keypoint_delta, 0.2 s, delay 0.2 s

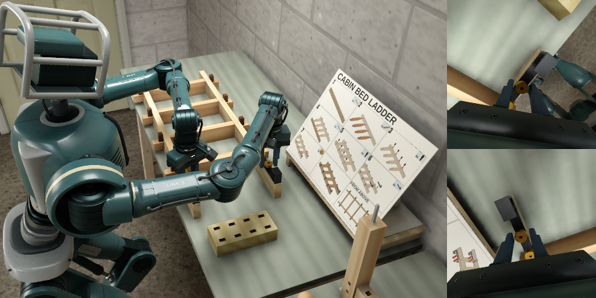R 136 884 1100, 0 100 0, -99 0 -17, 33. L -100 885 1015, 0 100 0, -74 0 -67, 32. Base. Camera 964, 0 60 80, 100 0 0

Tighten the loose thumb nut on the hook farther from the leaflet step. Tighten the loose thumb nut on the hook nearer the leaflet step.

R501500499474501537522501466 L500500500539500483461500517 B500500500
